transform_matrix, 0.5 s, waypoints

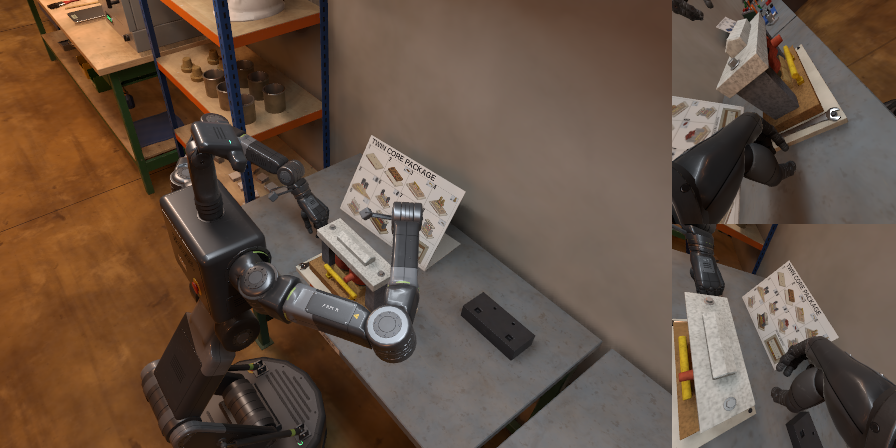R 431 -219 1134, 0 1 -100, 71 71 1, 24, tips 15 27 125, 24 66 125, 6 66 125, -10 40 66, -21 39 59. L 363 125 926, 2 -1 -100, -23 97 -2, 8, tips 15 -31 125, 15 -63 125, 7 -44 74, -10 -40 66, -21 -39 60. Base. Camera -289 -977 2185, 40 60 -69, 83 -56 0
right matrix: -0.709 0.705 0.003 0.431 0.705 0.709 0.008 -0.219 0.004 0.008 -1.000 1.134; gripper: 0.024; thumb: 0.015 0.027 0.125; index: 0.024 0.066 0.125; middle: 0.006 0.066 0.125; ring: -0.010 0.040 0.066; little: -0.021 0.039 0.059
left matrix: -0.973 -0.229 0.020 0.363 -0.229 0.973 -0.012 0.125 -0.017 -0.016 -1.000 0.926; gripper: 0.008; thumb: 0.015 -0.031 0.125; index: 0.015 -0.063 0.125; middle: 0.007 -0.044 0.074; ring: -0.010 -0.040 0.066; little: -0.021 -0.039 0.060
base: 0.000 0.000 0.000

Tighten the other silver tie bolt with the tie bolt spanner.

right matrix: -0.709 0.705 0.003 0.431 0.705 0.709 0.008 -0.219 0.003 0.008 -1.000 1.134; gripper: 0.023; middle: 0.007 0.065 0.125
left matrix: -0.928 -0.373 0.006 0.388 -0.373 0.928 -0.003 0.131 -0.005 -0.005 -1.000 0.927; little: -0.022 -0.039 0.059
